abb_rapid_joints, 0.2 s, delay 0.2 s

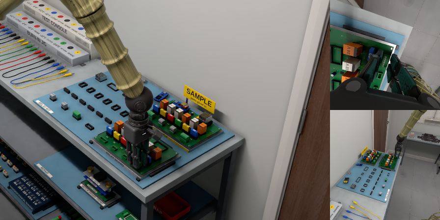R joints 139 29 -29 105 -1 -26 54, 577 -646 61, 0 -1 -100, -100 6 0, 22. Torso joints 702. Base. Camera -365 -1565 1147, 63 54 -56, 68 -73 6
MoveAbsJ [138.9,28.5,-28.9,105.0,-0.5,-26.4,54.4], vmax, fine, tool0;
g_MoveTo 22.2;
Set_torso [702.1];
Set_base [0.0,0.0,0.0];

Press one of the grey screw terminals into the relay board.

MoveAbsJ [140.8,27.2,-29.6,105.7,-0.3,-28.0,54.5], vmax, fine, tool0;
Set_base [-0.1,0.0,0.0];
